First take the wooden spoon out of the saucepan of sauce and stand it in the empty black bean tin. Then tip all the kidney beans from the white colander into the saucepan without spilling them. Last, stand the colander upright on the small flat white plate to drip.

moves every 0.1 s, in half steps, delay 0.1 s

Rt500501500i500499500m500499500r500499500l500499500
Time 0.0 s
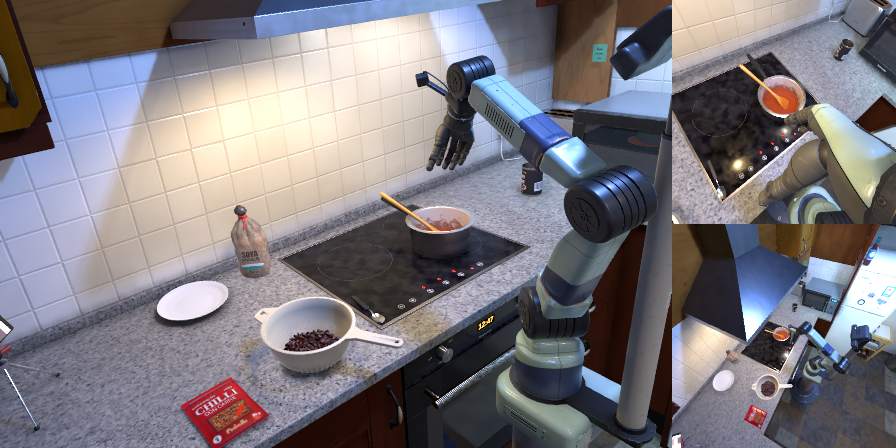C524 R549597536457590494539525589096t515488623i521606624m504606625r487607622l472604602e599586435

R496504511499496497500t500504501i500498501l500499501
R488508528500490493500t500512503i500493502m500494500r500496500l500497502
R480516551498480487500t500503501i500497501m500496500r500496500
R472522569498470483500t500501500i500498500m500499500r500499500l500501500
R467528585496464479500t500501500i500499500m500499500r500496500l500497502
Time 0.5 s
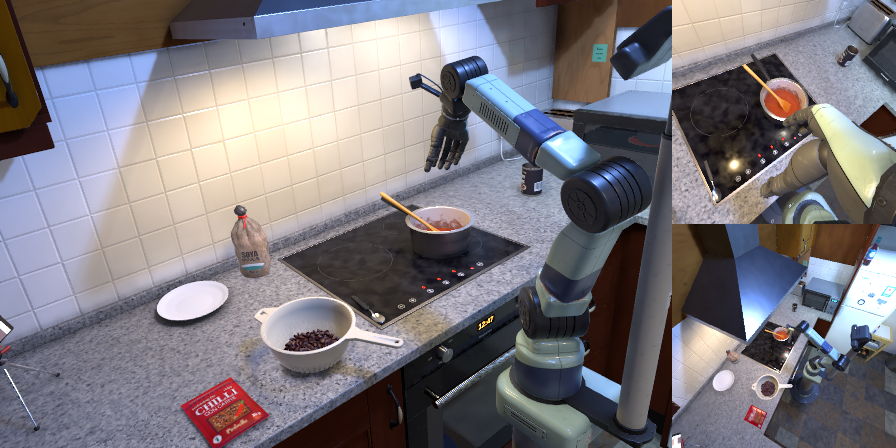C524 R547599543464592489531523592092t515494625i521600626m504602625r488602622l472602604e600582443

R462530594497462477500t500514502i500493501m500496500r500494500l500496502
R461530595497462477500t500504500i500496500m500495500r500495500
R461530595497462477500i500497499m500495500r500495500l500498501
R461532595497462477500t500497498i500499499m500495500r500495500l500498501
R461532595497462477500t500500499i500497500m500495500r500495500l501497501
